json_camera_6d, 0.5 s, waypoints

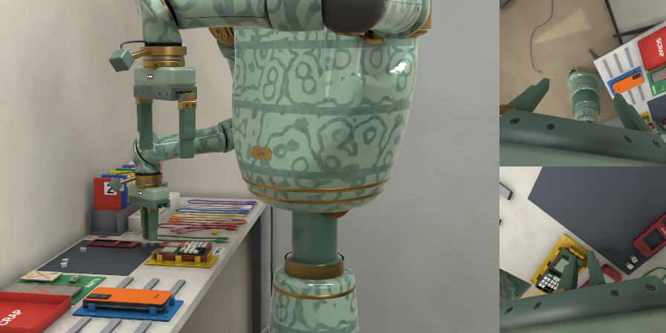R -245 167 1735, 0 99 15, -67 -11 74, 17. L -130 -32 1091, 0 99 16, -61 -12 78, 110. Base. Camera 503, 0 -99 -16
{"right": {"position": [-0.245, 0.167, 1.735], "rotation": [-0.746, 0.105, -0.658, -0.666, -0.113, 0.737], "gripper": 0.017}, "left": {"position": [-0.130, -0.032, 1.091], "rotation": [-0.790, 0.100, -0.604, -0.613, -0.124, 0.781], "gripper": 0.110}, "base": [0.000, 0.000, 0.000]}

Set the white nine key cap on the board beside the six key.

{"right": {"position": [-0.375, 0.163, 1.784], "rotation": [-0.999, -0.009, 0.034, 0.035, -0.159, 0.987], "gripper": 0.017}, "left": {"position": [-0.130, -0.031, 1.091], "rotation": [-0.790, 0.100, -0.605, -0.613, -0.124, 0.780], "gripper": 0.110}, "base": [0.000, 0.000, 0.000]}
